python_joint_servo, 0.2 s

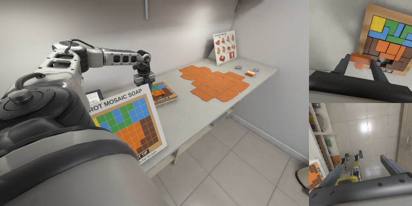R joints -17 136 40 104 -45 91 -142, 365 -255 393, 0 0 -100, 0 -100 0, 110. L joints 89 77 -103 80 -88 76 79, 415 513 91, 0 0 -100, 97 -24 0, 58. Torso joints 480. Base. Head 49 42. Camera 95 63 500, 49 56 -67, 75 -66 0
right.servo_j([-0.300, 2.365, 0.695, 1.823, -0.782, 1.595, -2.476])
right.gripper.move(0.110)
left.servo_j([1.561, 1.345, -1.805, 1.404, -1.534, 1.334, 1.380])
left.gripper.move(0.058)
torso.move(0.480)
base.move(0.000, 0.000, 0.000)
head.move(0.850, 0.734)

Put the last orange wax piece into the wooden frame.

left.servo_j([1.542, 1.193, -1.783, 1.250, -1.508, 1.339, 1.373])
left.gripper.move(0.048)
head.move(0.849, 0.734)
